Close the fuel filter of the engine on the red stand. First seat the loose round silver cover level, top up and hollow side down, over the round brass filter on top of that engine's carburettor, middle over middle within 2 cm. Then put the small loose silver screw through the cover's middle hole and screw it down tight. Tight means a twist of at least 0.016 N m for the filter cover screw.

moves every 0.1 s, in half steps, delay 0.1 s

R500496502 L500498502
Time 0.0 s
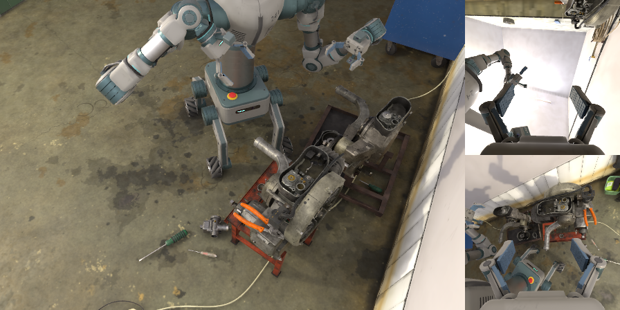C555 R503682455564574479441531426096e409691452 L590709500427507432569505428096e591765570

R499490504 L500490502e517484533
R499474506498500500500e506488503 L500474502498500500500e546450584
R499454508496500499500e507474507 L499456504e561418606
R499444506e507462509 L499446506498500500500e560404596
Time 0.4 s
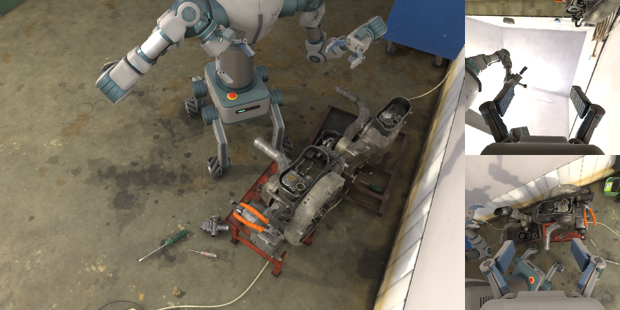C555 R503678455565573479441530425096e409689452 L590705499427507432568505427096e596760579

R500442502e507458509 L501444504e557400578
R500450500e504462511 L502452500500498500500e546410560
R500458500e502466512 L500458500e535418546
R500466498502500500500e500472514 L500466500e530422541
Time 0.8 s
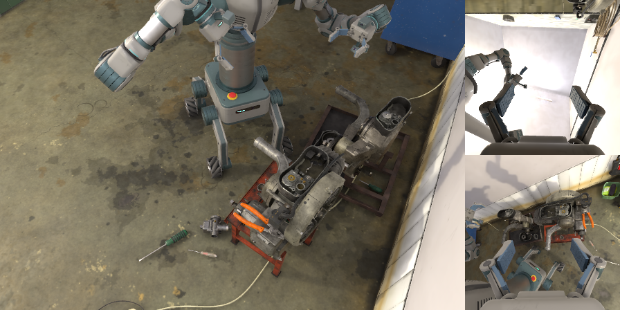C555 R503666455565573478441530425096e410680454 L590694500427507432569504427096e608739596

R500480498e495478517 L500478500502500500500e525426538
R500494498e496494512 L500492500e518450527
R498500500 L500500500e512480512
hold
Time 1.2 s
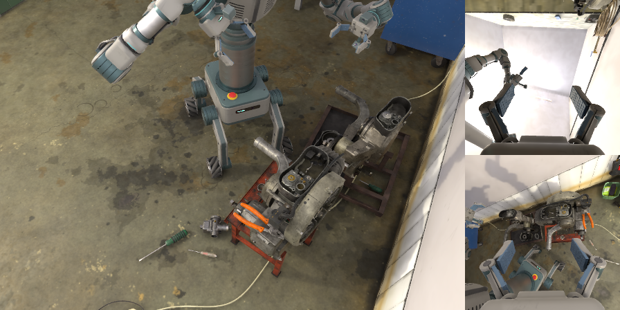C555 R504663455564574479441531425096e409675457 L590690500427507432568505427096e612725604

R500494500500500500500
hold
hold
L498502500
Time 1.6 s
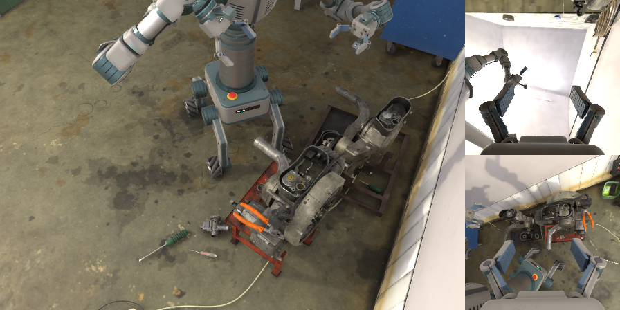C555 R504663455564574479441531425096e410675457 L590691500427507432569505427096e613724605

L495514495503500496500e499504492
R498496502 L494530489503500492500e498510488
L491546482504502486500e495516481
L485562478505504483500e492520474
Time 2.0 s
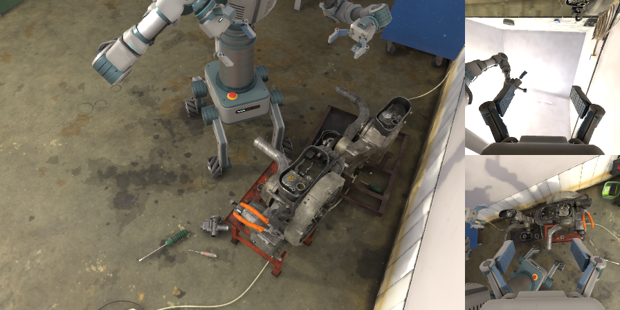C555 R504663455564574479441531425096e410675457 L589696498427511432568503427096e612726604

L478576474507506479500e490522472
L470592471510508475500e487526466
L460602468510510471500e486528461
L452610468511514467500e483530455
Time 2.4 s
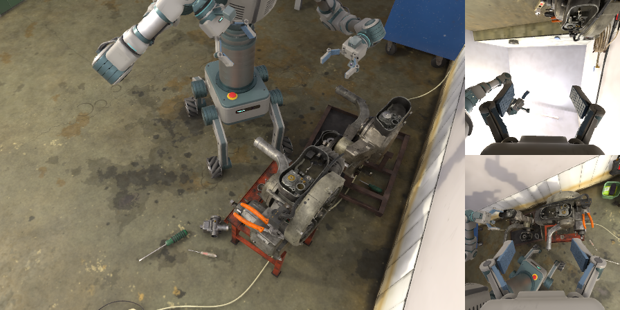C555 R504663455564574479441531425096e410675457 L584714491427526437564496423096e609731598

L444618471512520461500e480530448
L433622474513524457500e478530444
L426624479511528453500e477530440
L424622484510534449500e473530435
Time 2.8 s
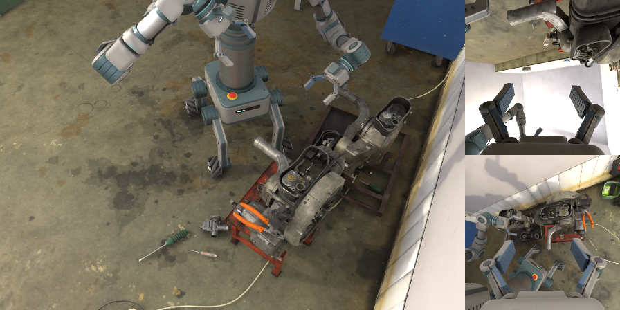C555 R504663455564574479441531425096e410675457 L570740484429551452549486414096e604737588

L423614488508538447500e472526431
L424602492507542442500e470522429
L430590495503544438500e469518426
L438578495500544437500e469514426
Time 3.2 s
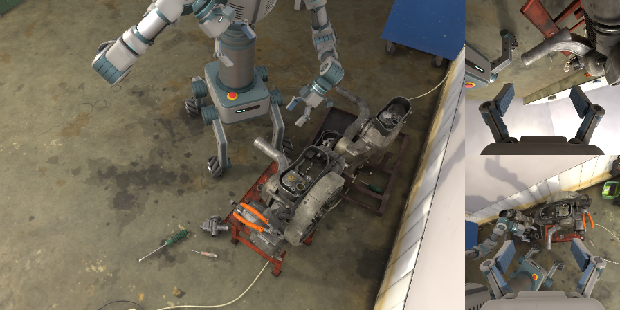C555 R503663455564574479441531425096e410675457 L554765481445579474513478403096e598743574

L446562494496544437500e468512428
L457546491492544434500e468508430
L466528487490544436500e468504432
L472512484487540437500e470500435
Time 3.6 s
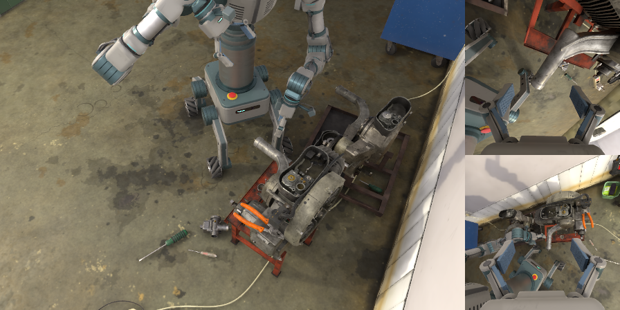C555 R503663455564574479441531425096e410675457 L542778479481597482470477407096e591746559

L477500480483536439500e473496441
L481488479480534442500e474494447
L483478479482530449500e477494452
L485472479481524455500e478494456
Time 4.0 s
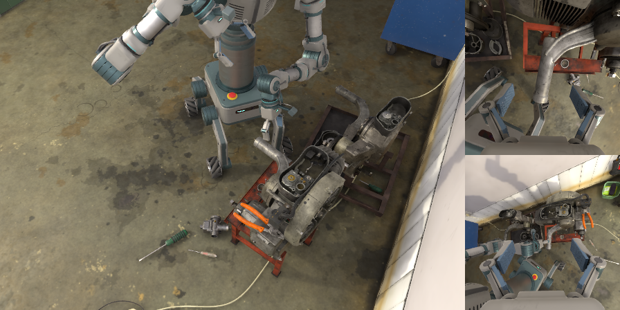C555 R503663455564574479441531425096e410675457 L537778475518594470438487422096e585745547

L487470482480520460500e481492463
L488470486483516465500e484492469
L489472490486514472500e488494476
L491478493489510480500
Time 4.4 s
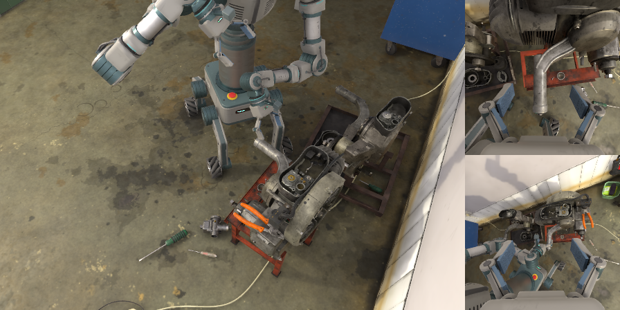C555 R503663455564574479441531425096e410675457 L534772471539580454426497433096e581744539

L495486495492506489500
L498492498
hold
L500496502500500500500
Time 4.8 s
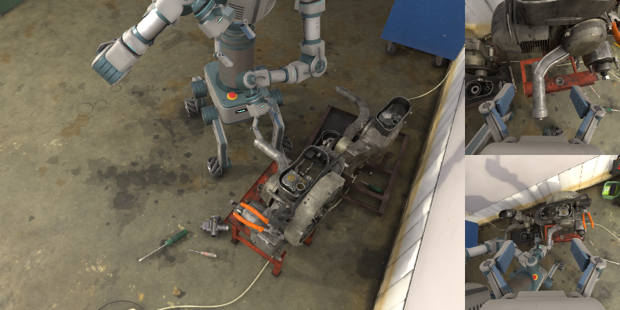C555 R503663455564574479441531425096e410675457 L533770470543574449423500436096e580743536

hold
hold
hold
hold
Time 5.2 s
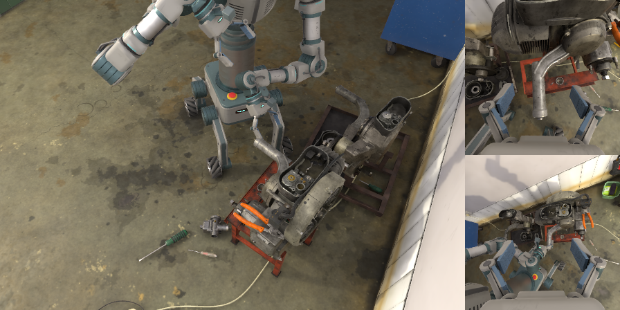C555 R503663455564574479441531425096e410675457 L533770470543574449423500436096e580743536

L502496502
hold
L502496502
hold
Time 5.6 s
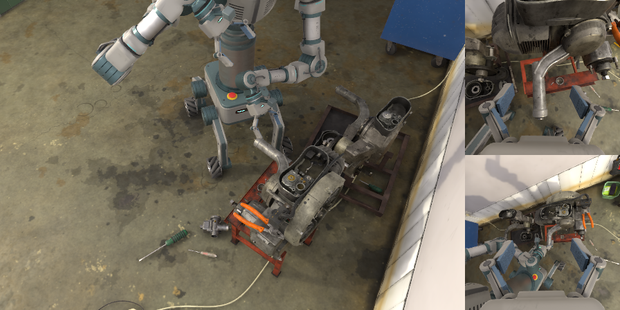C555 R503663455564574479441531425096e410675457 L533769470543574449423500436096e580743536

hold
hold
R502500500500498502500
R503504494502494502500
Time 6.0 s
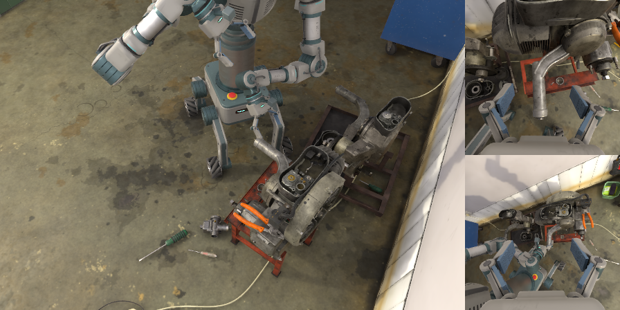C555 R503663455564574479441531425096e410675457 L533769470543574449423500436096e580743536

R504508488503490505500
R503512482503486507500
R503518478503480507500
R506526475505476507500
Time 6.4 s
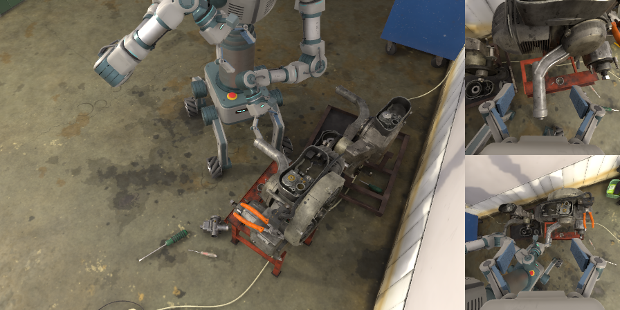C555 R504666451563576487447530421096e411677456 L533769470543574449423500436096e580743536

R507534469507472507500
R505540464507468505500
R505548464508464501500
R503558464508462499500
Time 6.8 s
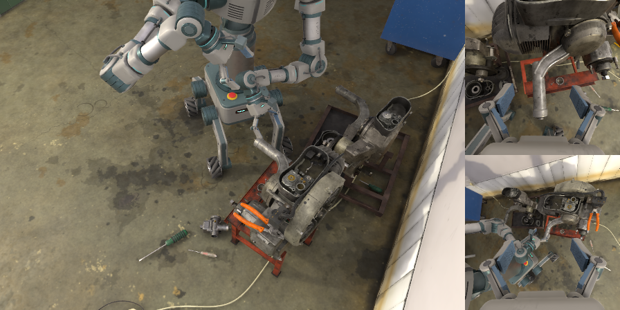C555 R505674444561579506465534413096e414682456 L533769470543575449423500436096e580743536

R503568464509458495500
R503574466509456491500e517538505
R501582470510458485500e515538506
R498588473509458481500e517544509
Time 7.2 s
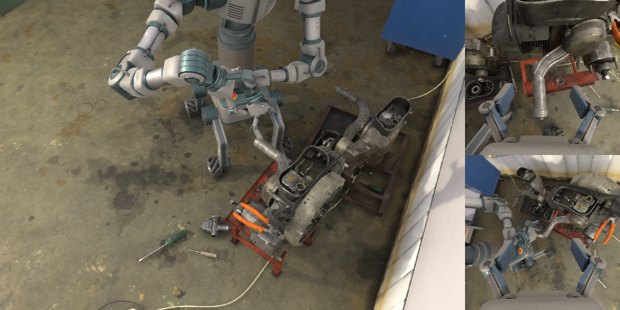C555 R505690435559574532496542409096e417691457 L533769470543574449423500436096e580743536

R495598477508460475500e521548509
R493602483508464471500e520546513
R489606492507466467500e520546515
R488606498506472462500e522544515
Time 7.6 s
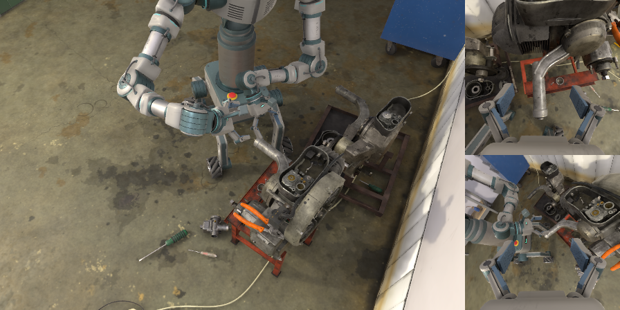C555 R504712430560558555531546417096e421700459 L533769470543574449423500436096e580743536

R485608504506476462500e522544517
R482606511504482462500e522542517
R479604517502488462500e519542521
R478598523498492461500e517538521
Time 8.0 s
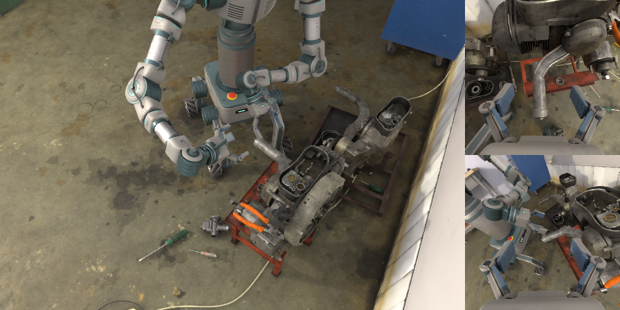C555 R500736431564537567557537426096e425710463 L533769470543575449423500436096e580743536

R478592527498496463500e517536521
R477584529497498467500e517532519
R477578531494502471500e517530519
R477568533494504473500e515526519
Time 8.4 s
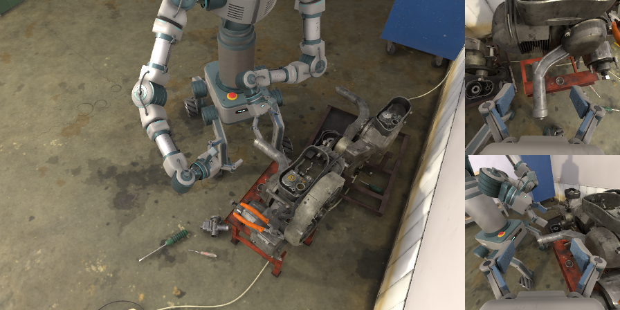C555 R495756436570519569566519427096e428718468 L533769470543575449423500436096e580743536

R479558531493504477500e516522515
R482550528495504483500e514518512
R484538524494504487500
R487528520496504489500
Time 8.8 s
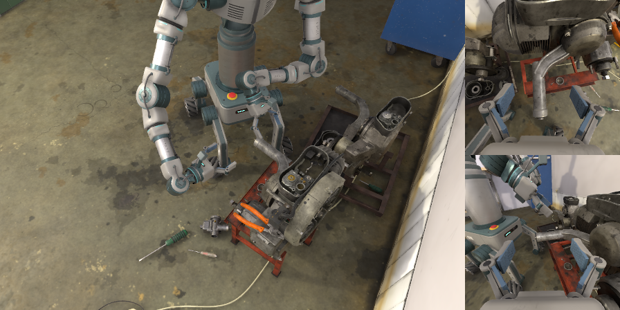C555 R490769442575509565565505424096e429723472 L533769470543575449423500436096e580743536

R492518515497502493500
R497508510499502496500
hold
hold
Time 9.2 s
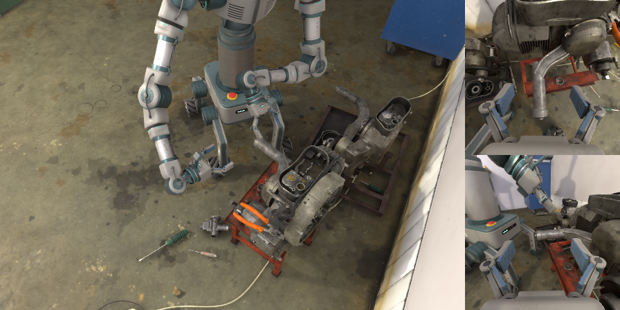C555 R488773444577506564564500423096e430725474 L533769470543574449423500436096e580743536

hold
hold
hold
R501492504
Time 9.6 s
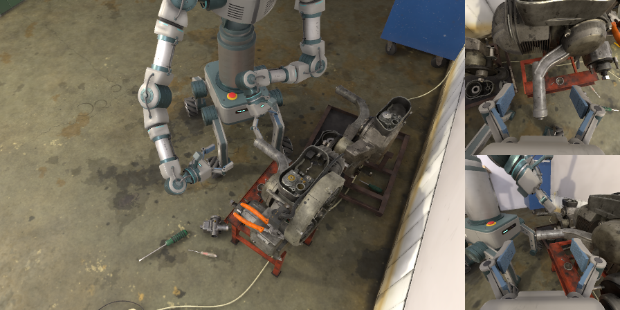C555 R489773444577506564564500423096e430725475 L533769470543574449423500436096e580743536

hold
R499494504
hold
hold
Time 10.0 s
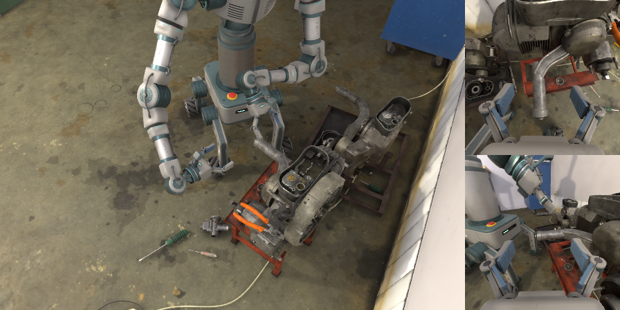C555 R489773445577506564564500423096e429725475 L533769470543574449423500436096e580743536

hold
B501496504
B502485513
B504471525
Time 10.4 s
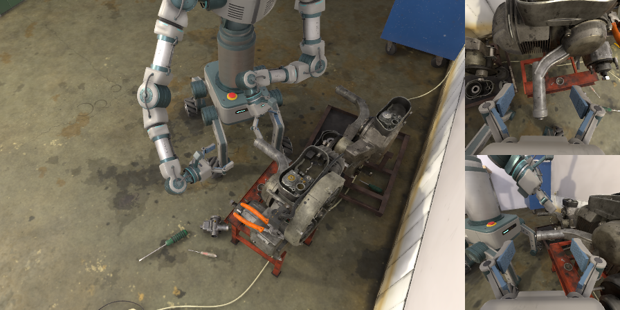C555 R489773444576507564564500424096e429725474 L533769470543575449424500435096e579743536

B507458537
B509448546
B510442551
B510441552
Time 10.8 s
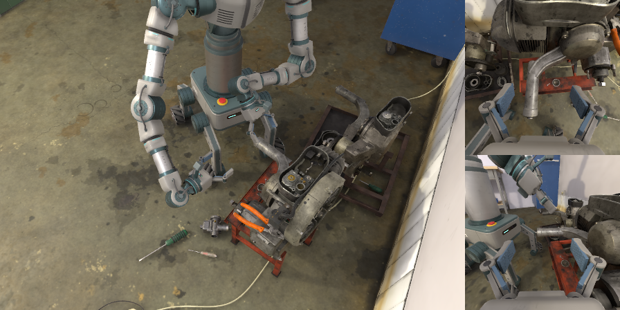C555 R487773434568507573573500432096e425725459 L528769465549575454432500427096e567743536

B510445550
B509452544
B507462535
B505474524
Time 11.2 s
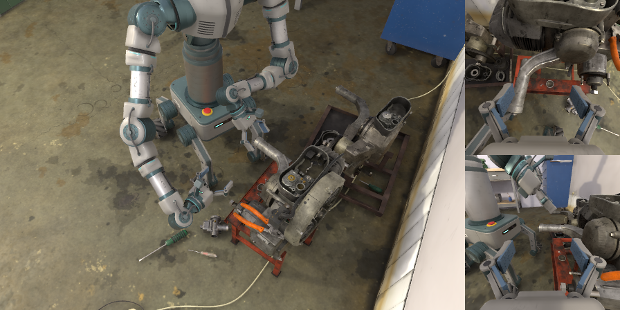C555 R485773420557506582582500443096e421725436 L522769457555574462443501418096e551743534

B502488512
hold
hold
hold
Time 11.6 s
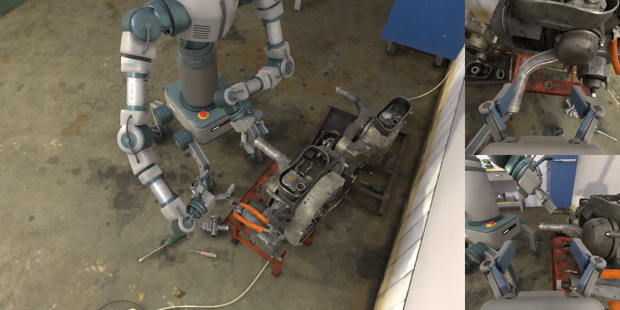C555 R487773418554506584584500446096e420725429 L522769456556574464446500416096e547743533

hold
hold
hold
hold
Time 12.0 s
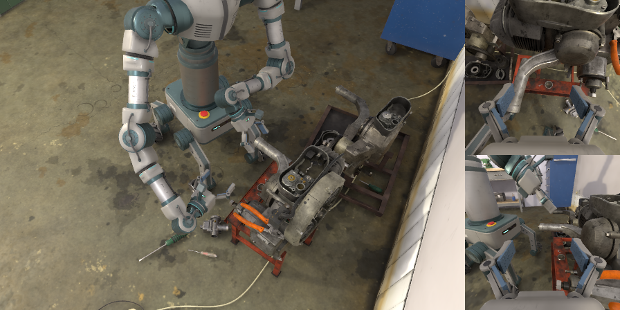C555 R486773418555507584584500445096e421725430 L522769456556575464446500416096e547743533

hold
hold
L500508500501498504479
L501524496503494509460
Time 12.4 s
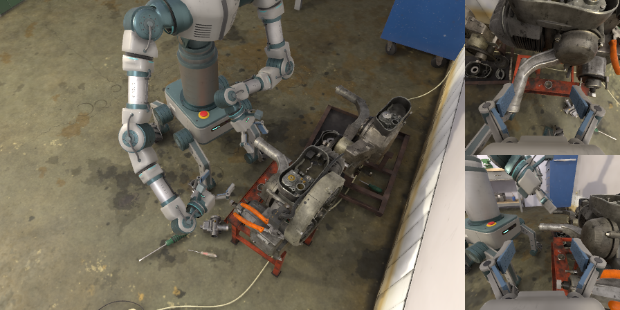C555 R486773418555506584584500445096e421725429 L521770456556575464446500416096e546743533

L499544492506490513460
L500562490509488518461
L500580486511486522500e479502493
L500592484512484526500e478500486
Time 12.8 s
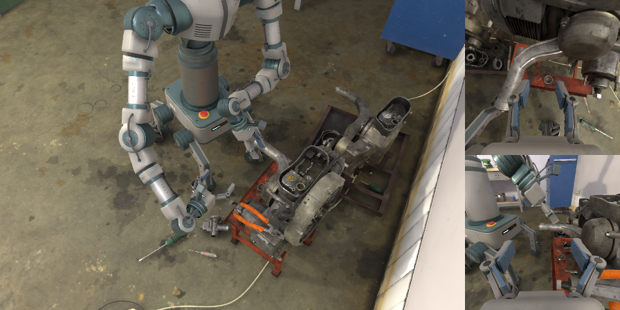C555 R486773418555507584584500445096e421725430 L521781453550582473452500412047e543744533

L505598483511486524500e478500485
L507596483507490519500e479498481
L513592482504494511500e483496477
L515586482501498506500e484494473
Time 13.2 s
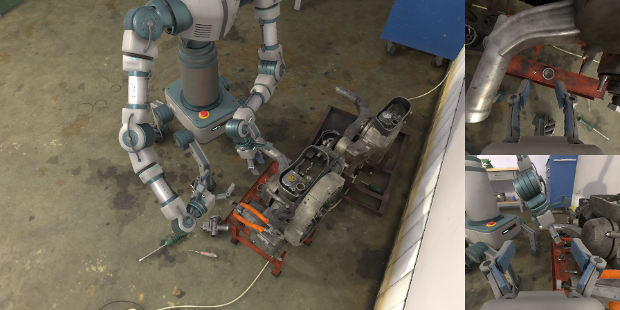C555 R486773418555507584584500445096e421725430 L522803448539591484461501408047e538744530

L515574484
L514558488
L509538491
L507524495
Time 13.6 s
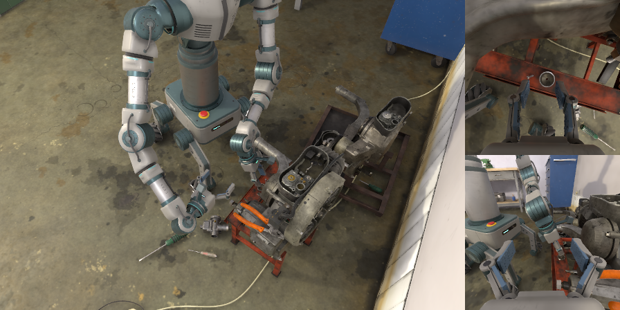C555 R486773418555507584584500445096e421725430 L525819445538591485462501408047e534743525

hold
L500500500
hold
hold
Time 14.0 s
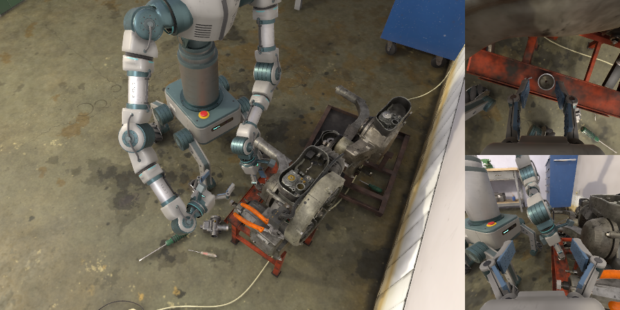C555 R486773418555506584584500445096e421725430 L525821444538591484461500408047e533742523

hold
hold
L502502498
L501508494
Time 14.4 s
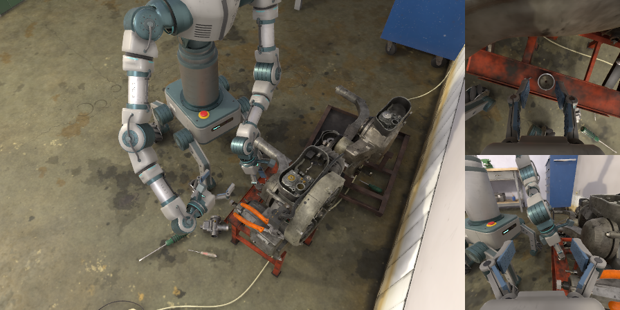C555 R486773418555506584584500445096e421725430 L525821444538591484461500408047e533742523

L501514492
L503518490
L505518493
L507514495
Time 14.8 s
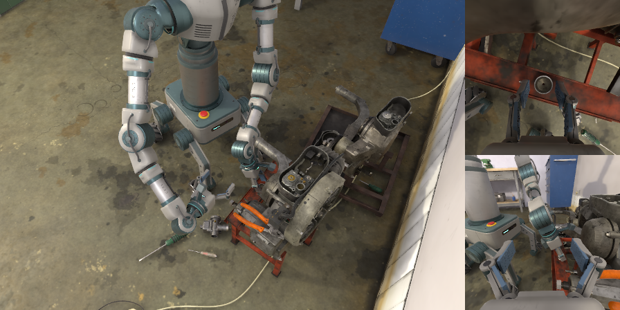C555 R486773418555506584584500445096e421725430 L526825442538591484461500408047e531741520

L505508497
L502504500
L502500502
hold
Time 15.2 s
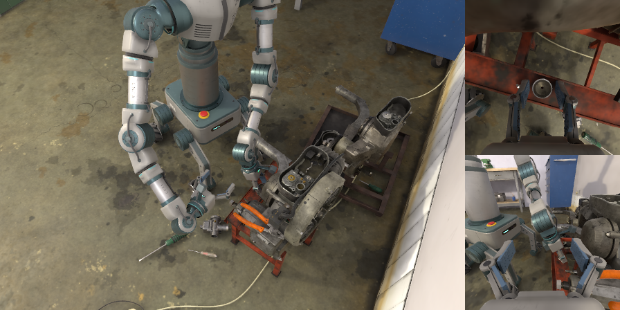C555 R486773418555506584584500445096e421725430 L527828441538591484461500408047e529740517

hold
hold
L500498502500500500484
hold
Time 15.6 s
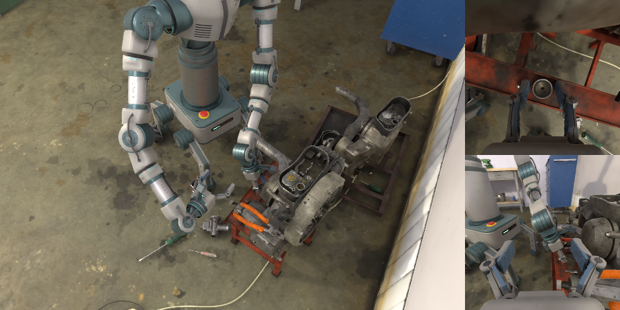C555 R486773418555506584584500445096e421725430 L527828441538591484461500408047e529740518

hold
hold
hold
L500496502500498500494
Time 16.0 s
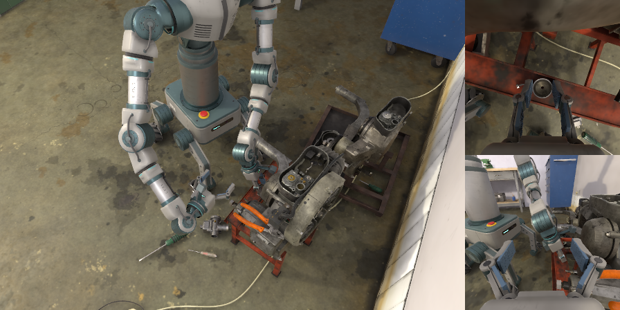C555 R486773418555506584584500445096e421725430 L527828441538591484461500408036e529740517

hold
hold
hold
hold
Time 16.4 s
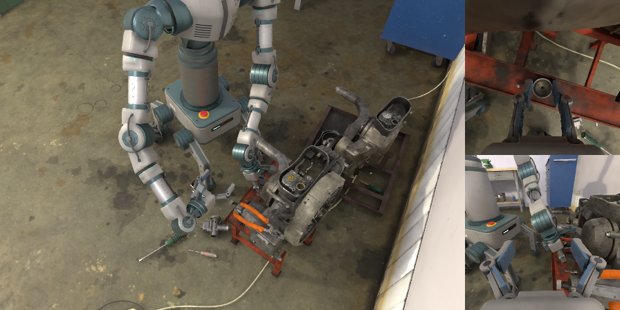C555 R486773418555506584584500445096e421725430 L527828441538591485462500407035e529740517

L500496500
hold
hold
hold
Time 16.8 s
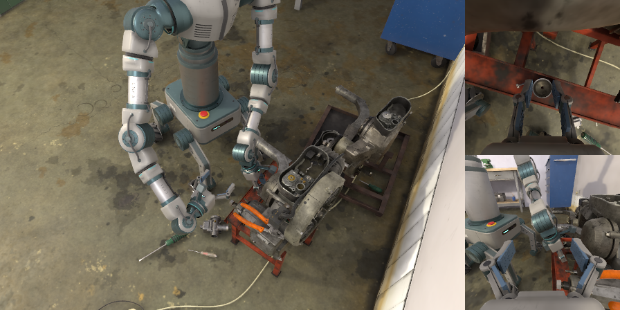C555 R486773418555506584584500445096e421725430 L527828441538591485462500407035e529740517

L498490502
L495482503498502502500
L493468507495502503500
L490452511493500505500
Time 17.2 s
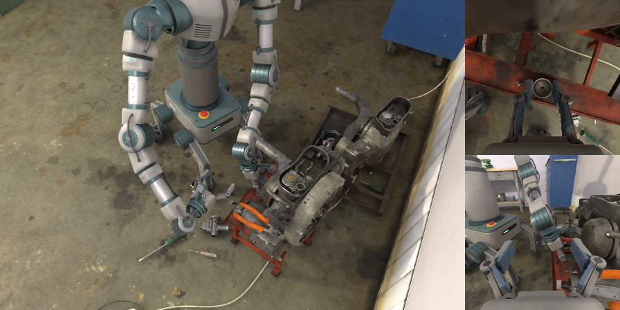C555 R486773418555506584584500445096e421725430 L526826442537591483461499408035e530740519

L484432514487502506500e535516548
R499496504500500500491 L479418517480502509500e542516559
R503496507 L477410517474504512500e540514567
R506496511500500500483 L475408516469504516500e536512570
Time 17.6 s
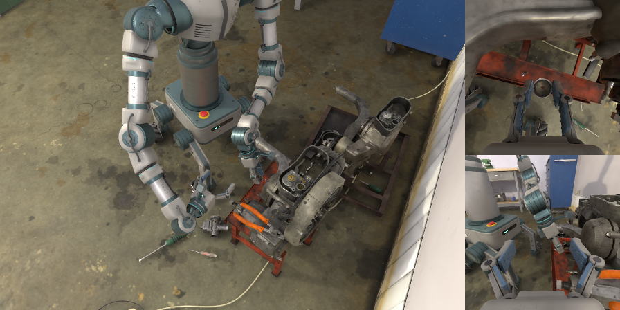C555 R486773418555506584584500445089e421725430 L522810445531591472461486409035e538744530

R511496518 L476412514463504517500e534510570
R516498525498500500488 L476418511459506520500
R521500532 L478428509456506522500
R525500536500500500488 L479434507454506523500
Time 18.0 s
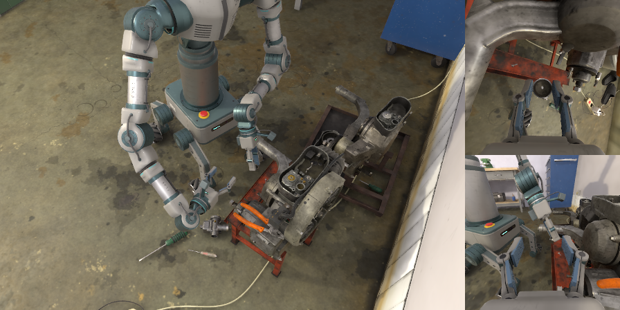C555 R489773422554507584584500446068e419727431 L517792448517583447462456419035e545747546

R528500539 L479438507452506525500
R528500541500500502493 L479440507450508525500e522490570
R528500539 L479440507450508525500e516490565
R527500536498500500500 L481440507452508523500
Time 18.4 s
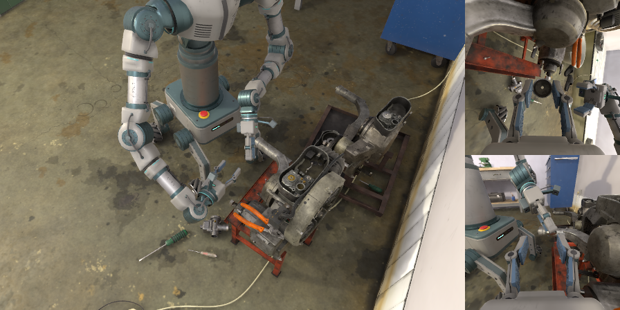C555 R496774430554507584584501446053e418729434 L513780449501562421469425441035e550746562

R521502532 L483448507458506522500
R517498523 L485458508465506519500
R510498516 L487468506474504512500
R505498509 L493478505483502507500
